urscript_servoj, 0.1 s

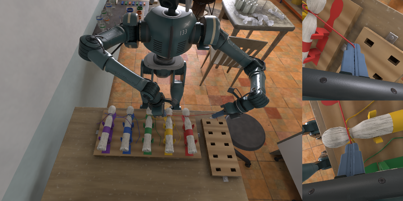R joints 109 25 -117 98 -64 53 -26, 458 -23 91, -1 35 -94, 100 -6 -3, 0. L joints 53 56 -44 95 -79 90 -132, 459 244 91, -5 -53 -84, -28 82 -50, 0. Torso joints 399. Base. Camera 838 -95 771, -56 1 -83, -2 100 2
servoj([1.9032, 0.4427, -2.0344, 1.7056, -1.1118, 0.9170, -0.4458]) # right
rq_move(255) # right
servoj([0.9261, 0.9843, -0.7765, 1.6662, -1.3794, 1.5787, -2.3032]) # left
rq_move(255) # left
set_torso([0.399])
set_base([0.000, 0.000, 0.0000])

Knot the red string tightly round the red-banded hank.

servoj([1.8953, 0.4447, -2.0469, 1.7093, -1.1270, 0.9121, -0.4435]) # right
servoj([0.9176, 1.0089, -0.7925, 1.6503, -1.4236, 1.5882, -2.3437]) # left
